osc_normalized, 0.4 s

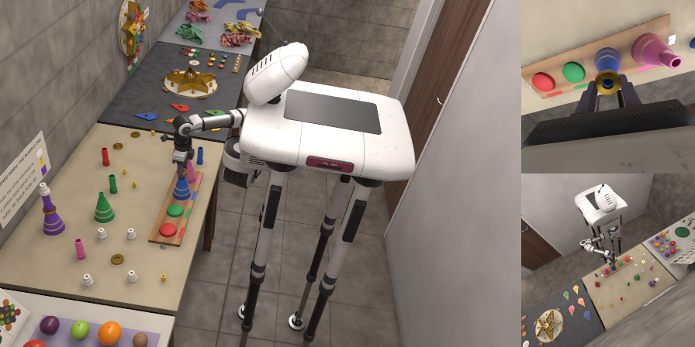R 493 -171 150, 0 -1 -100, -6 -100 1, 40. Base. Camera 148 1165 1301, 1 -77 -63, -99 -12 12

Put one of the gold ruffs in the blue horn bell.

[-0.001, 0.001, -0.133, 0.000, 0.000, 0.000, 0.01, 0.000, 0.000, 0.000]
